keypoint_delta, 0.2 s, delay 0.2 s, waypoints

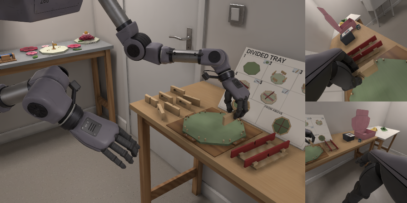R -104 430 631, 21 86 46, 91 0 -41, 96, tips 15 -12 123, 26 105 124, 5 106 125, -16 106 122, -40 102 103. L 306 527 969, 2 100 -2, -61 3 79, 8, tips 15 -35 124, 21 -59 125, 5 -59 125, -12 -42 56, -28 -39 51. Base. Camera 610, -1 43 90, 100 1 0

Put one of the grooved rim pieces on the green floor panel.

R501501500498500500499500500t500500500i500500500r500500500 L509509463506501493494501505t503477491i499512496m500509496r500501501l500500501 B499500500
